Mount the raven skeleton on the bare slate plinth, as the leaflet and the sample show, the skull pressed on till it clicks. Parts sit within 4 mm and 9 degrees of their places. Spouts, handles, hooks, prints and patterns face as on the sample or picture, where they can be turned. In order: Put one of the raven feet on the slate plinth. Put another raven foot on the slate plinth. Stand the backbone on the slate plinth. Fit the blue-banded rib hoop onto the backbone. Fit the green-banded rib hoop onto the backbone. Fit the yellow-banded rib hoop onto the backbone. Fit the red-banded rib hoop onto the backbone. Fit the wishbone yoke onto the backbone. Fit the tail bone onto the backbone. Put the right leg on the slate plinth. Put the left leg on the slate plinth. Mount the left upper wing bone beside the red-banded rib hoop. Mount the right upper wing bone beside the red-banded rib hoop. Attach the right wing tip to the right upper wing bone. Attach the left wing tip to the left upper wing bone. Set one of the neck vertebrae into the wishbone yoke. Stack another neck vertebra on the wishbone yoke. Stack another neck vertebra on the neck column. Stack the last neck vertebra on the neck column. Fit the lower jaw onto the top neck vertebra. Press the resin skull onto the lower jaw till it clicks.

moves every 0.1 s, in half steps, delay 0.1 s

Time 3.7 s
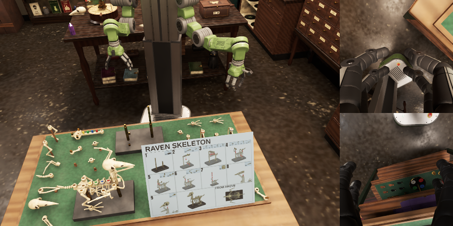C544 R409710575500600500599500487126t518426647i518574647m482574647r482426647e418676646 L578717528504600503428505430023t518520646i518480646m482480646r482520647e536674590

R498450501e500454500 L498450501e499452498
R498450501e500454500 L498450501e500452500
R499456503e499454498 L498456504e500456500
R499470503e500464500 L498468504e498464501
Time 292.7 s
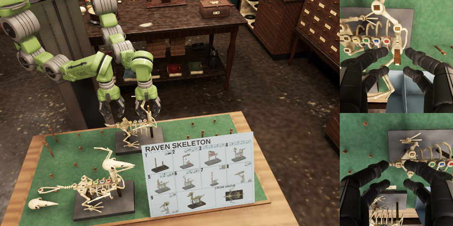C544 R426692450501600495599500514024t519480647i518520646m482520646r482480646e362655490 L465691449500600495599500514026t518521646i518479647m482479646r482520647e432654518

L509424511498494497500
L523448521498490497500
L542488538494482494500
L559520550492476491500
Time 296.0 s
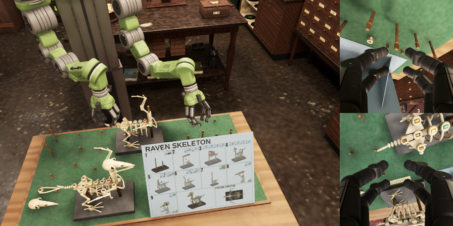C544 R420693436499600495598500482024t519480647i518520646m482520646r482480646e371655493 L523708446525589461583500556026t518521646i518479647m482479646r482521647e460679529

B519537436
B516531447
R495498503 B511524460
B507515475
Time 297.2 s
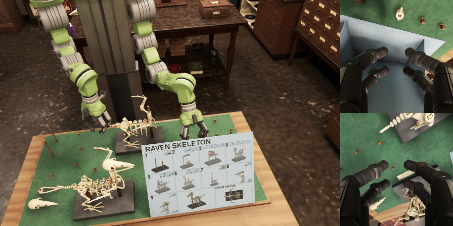C544 R413693429498600496593500463024t519480647i518520646m482520646r482480646e378655495 L516707417517589457593500538026t518521646i518479647m482479646r482521647e473679509

hold
hold
R494500501t500499500m500501500r500499500 L497498502
R487506494497498499500i500501500r500498500 L498512501
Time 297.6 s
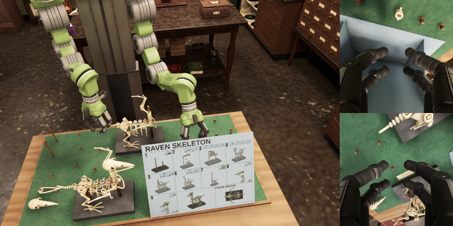C544 R413692429498600496593500463024t519480647i518520646m482520646r482480646e378655495 L516707417517589457593500538026t518521646i518479647m482479646r482521647e473679509

R477512486497494499500 L499530503
R460524473494490499500m500501500 L500556504
R441534461493488500500 L501574506
R427542454490486499500 L503584508499498498500
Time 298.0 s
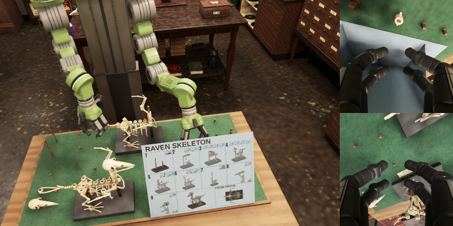C544 R408696424499600493594498467026t519479647i518521646m482521646r482479647e376657495 L516716418517589457593500538026t518521646i518479647m482479646r482521647e472681510

R422544450488484500500 L501584506
R421548448487482501500 L500566504
R420546446487482501500 L500542504
R420546446487482501500 L500520504
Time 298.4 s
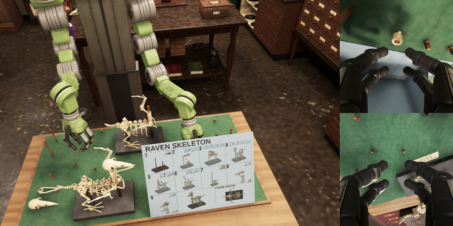C544 R392706413500599486598497479026t519479647i518521646m482521646r482479647e371664493 L517731418518588457592500538026t518521646i518479647m482479646r482521647e471685513

R421546448487484501500
R421546448487484501500
R421546448487482501500
R420546446487482501500e474510481
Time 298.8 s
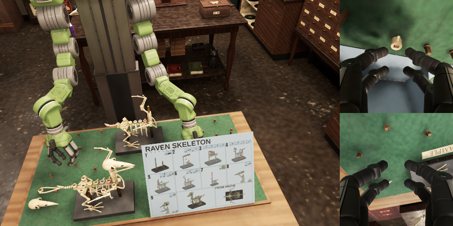C544 R377715402502597478599496491026t519479647i518521646m482522646r482479647e365669491 L517733418518588457592500538026t518521646i518479647m482479646r482521647e471686514

R421546445487484501500e473504479
R421546445486484504500
R422546447486484504500
R425542450486484504500
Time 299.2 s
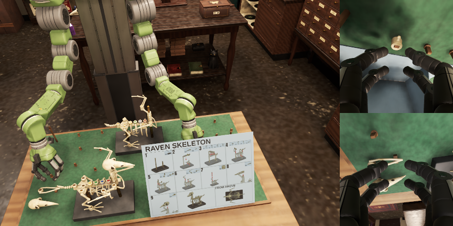C544 R361725390504595470600497503026t519479647i518521646m482522646r482479647e360671487 L517733418518588457592500539026t518521646i518479647m482479646r482521647e471686514

R432538455488486503500
R449528468490488504500
R467518478492492503500
R485508491
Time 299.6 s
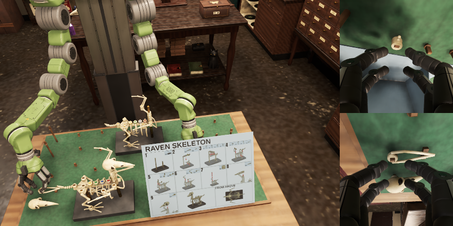C544 R349733381506593464599499513026t519479647i518521646m482522646r482479647e355671481 L517733418518588457592500539026t518521646i518479647m482479646r482521647e471686514

hold
hold
hold
hold
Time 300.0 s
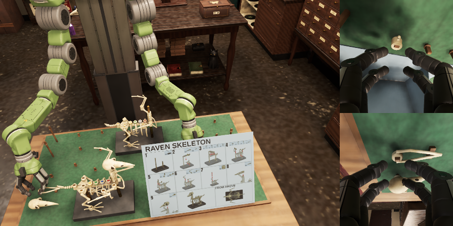C544 R347733380506593463599499513026t519479647i518521646m482522646r482479647e354671480 L517732418518588457592500539026t518521646i518479647m482479646r482521647e471686514

hold
R501498502 L500500500
R503498501 L502500499
hold
hold
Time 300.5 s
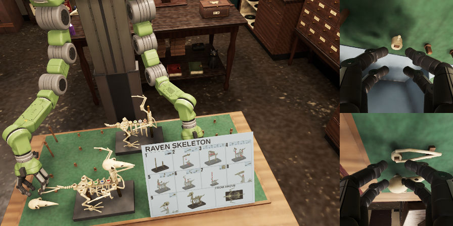C544 R348733380505593463599500513026t519479647i518521646m482522646r482479647e354671480 L517733418518588457592500539026t518521646i518479647m482479646r482521647e471686514

hold
L499508503
L499518503
L499524503
L501520502
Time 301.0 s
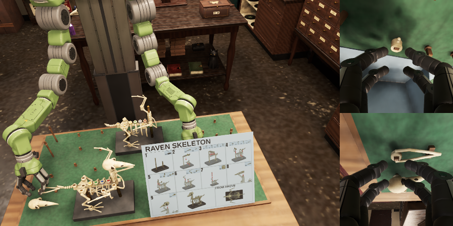C544 R348733380505593463599500513026t519479647i518521646m482522646r482479647e354671480 L517735418518588457592500539026t518521646i518479647m482479646r482521647e471686514

L501512502
hold
hold
Lt500498500i500504500m500502500r500497500
